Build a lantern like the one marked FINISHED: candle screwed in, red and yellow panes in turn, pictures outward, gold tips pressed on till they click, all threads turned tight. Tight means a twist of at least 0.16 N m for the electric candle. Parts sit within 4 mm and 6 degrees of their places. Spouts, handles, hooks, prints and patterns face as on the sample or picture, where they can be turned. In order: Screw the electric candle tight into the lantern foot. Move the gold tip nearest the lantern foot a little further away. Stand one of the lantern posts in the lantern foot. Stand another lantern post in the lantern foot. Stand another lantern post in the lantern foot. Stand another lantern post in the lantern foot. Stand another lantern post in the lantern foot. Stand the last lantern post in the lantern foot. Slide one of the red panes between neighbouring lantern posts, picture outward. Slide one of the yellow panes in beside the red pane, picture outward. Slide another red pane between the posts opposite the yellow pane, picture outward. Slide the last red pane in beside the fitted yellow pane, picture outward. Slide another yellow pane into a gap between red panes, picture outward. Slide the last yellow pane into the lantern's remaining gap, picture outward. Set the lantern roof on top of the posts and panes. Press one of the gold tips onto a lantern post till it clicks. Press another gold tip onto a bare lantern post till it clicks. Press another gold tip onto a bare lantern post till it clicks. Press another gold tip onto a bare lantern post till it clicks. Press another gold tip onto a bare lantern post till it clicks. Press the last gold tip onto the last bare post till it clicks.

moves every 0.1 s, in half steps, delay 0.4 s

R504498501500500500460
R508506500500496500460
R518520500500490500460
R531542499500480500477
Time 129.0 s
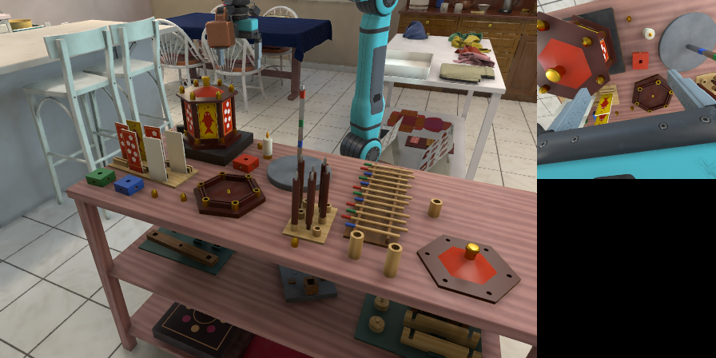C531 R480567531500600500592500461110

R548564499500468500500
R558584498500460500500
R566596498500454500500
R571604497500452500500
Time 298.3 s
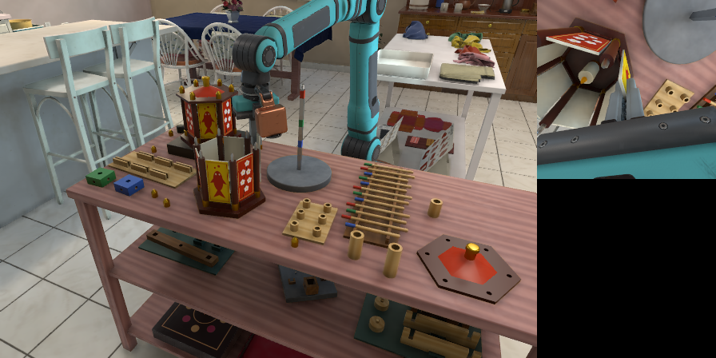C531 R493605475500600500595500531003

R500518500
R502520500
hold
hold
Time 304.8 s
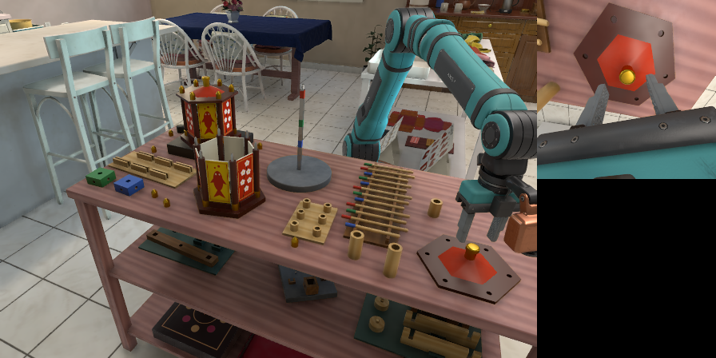C531 R608623399500600500600500504055

R497518503
hold
hold
hold
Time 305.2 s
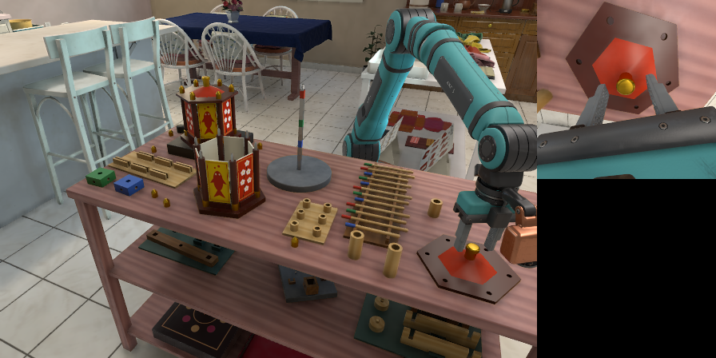C531 R609631399500600500600500504055

R500496502500500500460
R500498502500500500460
R500498502500500500460
R500498502500500500474
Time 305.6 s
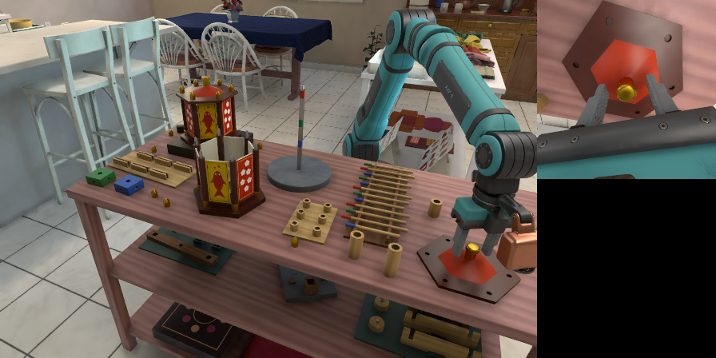C531 R609634399500600500600500504055

hold
hold
R500486502
R500466502
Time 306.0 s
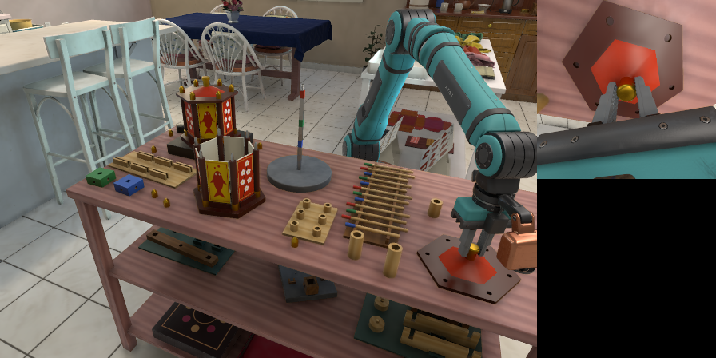C531 R609634399500600500600500504025

R493436504
R483404510498504500500
R462390522498508500500
R433392537500512500500
R408408550500516500500
R391430560500518500500
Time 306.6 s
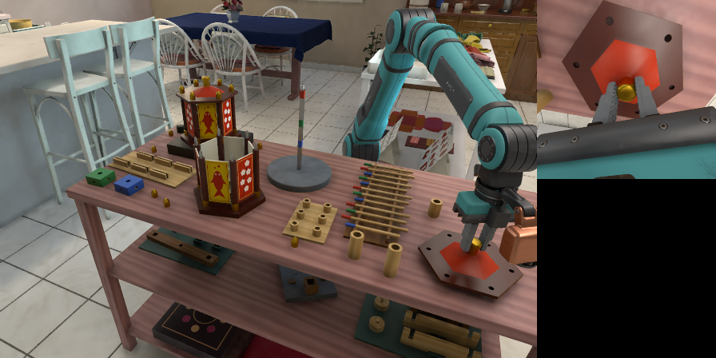C531 R608628400500600500600500504025

R384446564500520500500
R379454565500520500500
R377456565500520500500
R377458567500522500500
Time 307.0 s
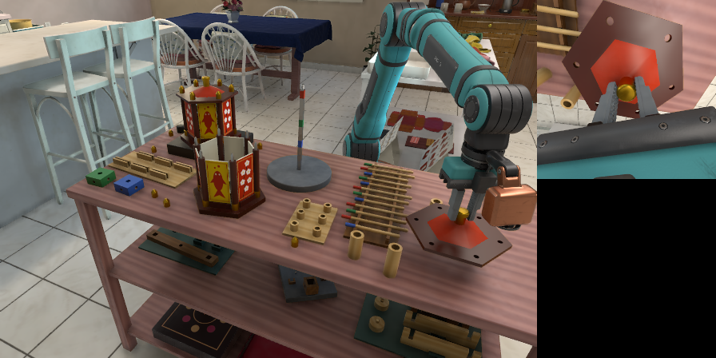C531 R600613404500600500600500498025

R377458567500522500500
R377458567500522502500
R377458567500520502500
R377458567501520502500
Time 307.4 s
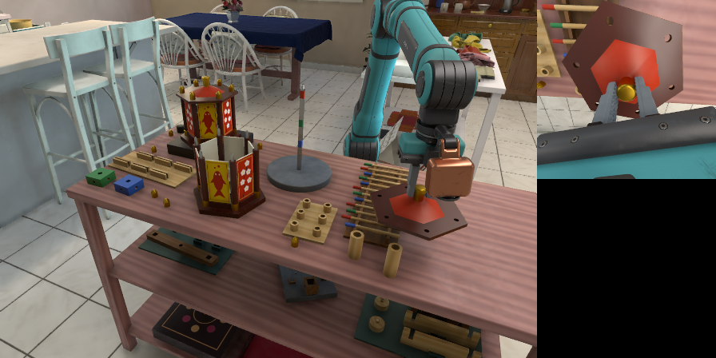C531 R578605415500600500599500485025

R377458567500520500500
R377458567500522500500
R379458567500522500500
R379458565500522500500
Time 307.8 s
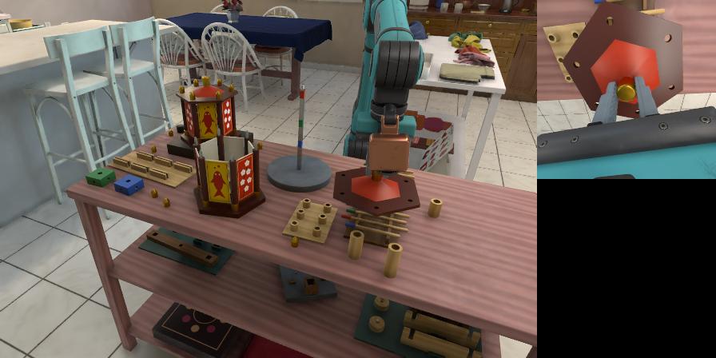C531 R558599426500600499596500473025

R379458565501520502500
R377460565501520502500
R377462567501520502500
R377468567500522500500
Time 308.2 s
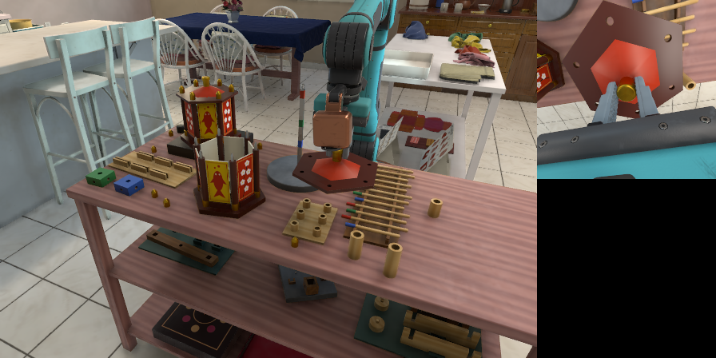C531 R537592436501600500592499461025

R377472567500522500500
R375476566500522500500
R375476566500522502500
R376478569500522502500
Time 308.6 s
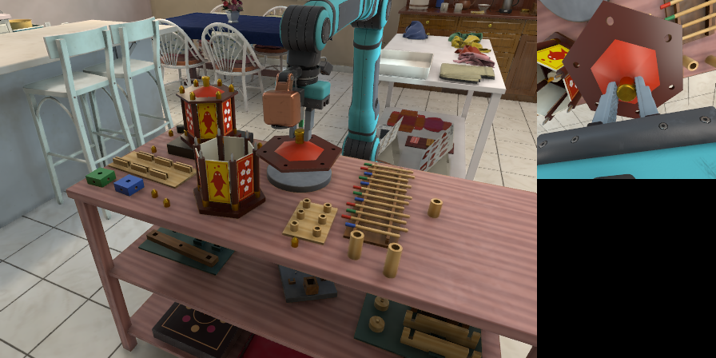C531 R517586447500600500587500451025

R379480567500520502500
R384486564500520500500
R400502554502516500500
R427522540502514500500
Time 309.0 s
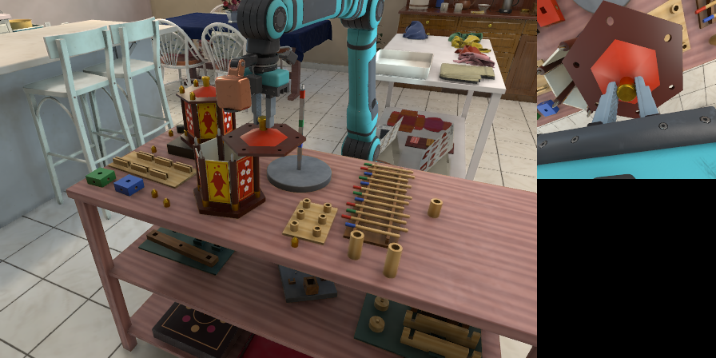C531 R496583457501600500580499440025

R457530525
R481522512
hold
hold
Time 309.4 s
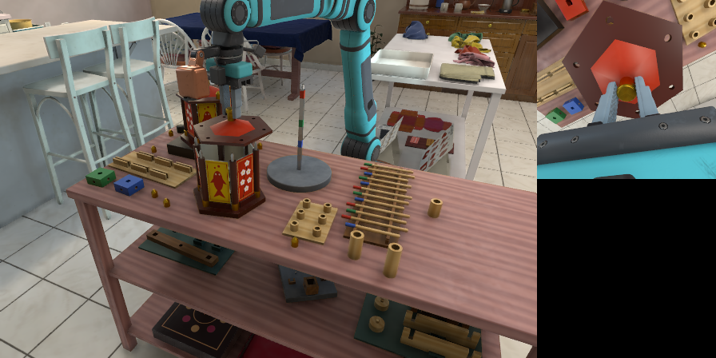C531 R477582467501600500573499431025

hold
hold
hold
R506496501
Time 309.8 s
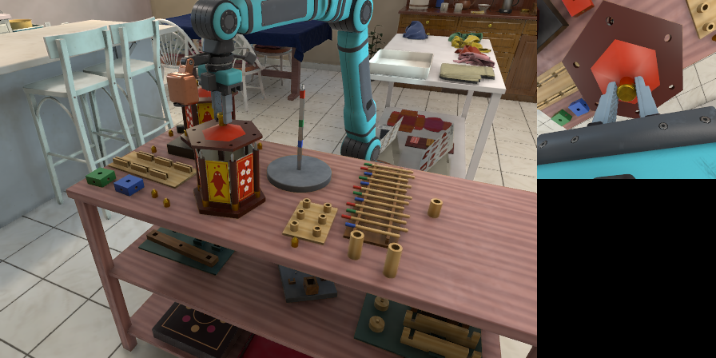C531 R473586469500600500571500430025

R506496499
hold
hold
R504496501
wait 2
R504498501
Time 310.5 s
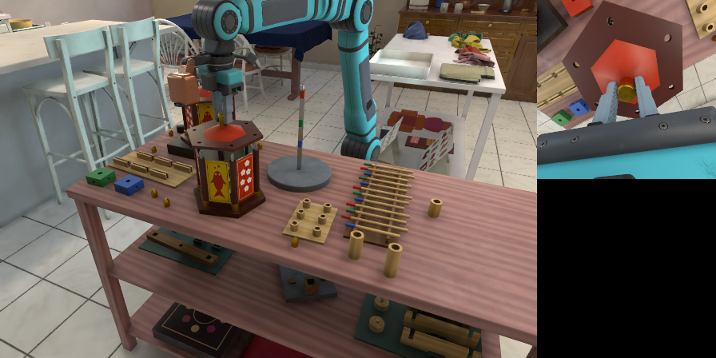C531 R473586469500600500571500430025

R504502501
R504506501
R503510503
R501512502
R501512502
R502510500
R504510501
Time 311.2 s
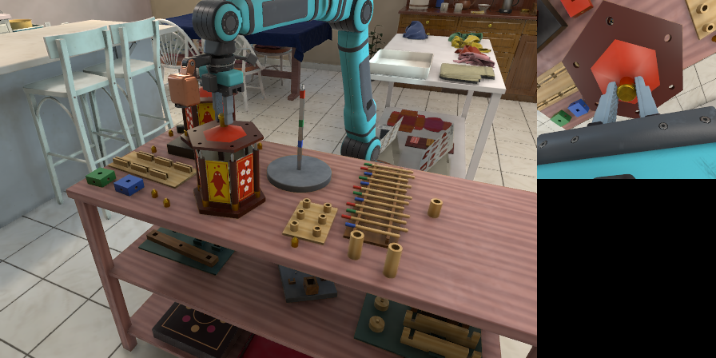C531 R474586469500600500571500430025

R504510501
R504510501
R502510500
R502512500
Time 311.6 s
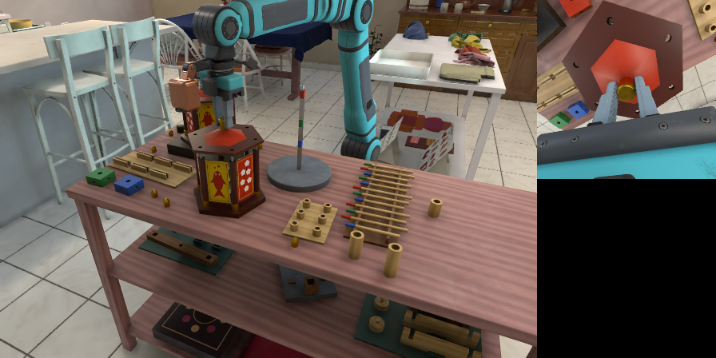C531 R473589469500600500571500430025

R502512500
R501512502
R501510502
R502508500
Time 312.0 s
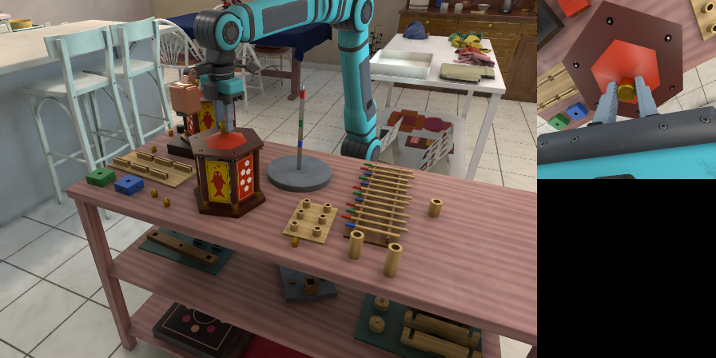C531 R474591469500600500571500430025

R504504501
R502496500
hold
hold
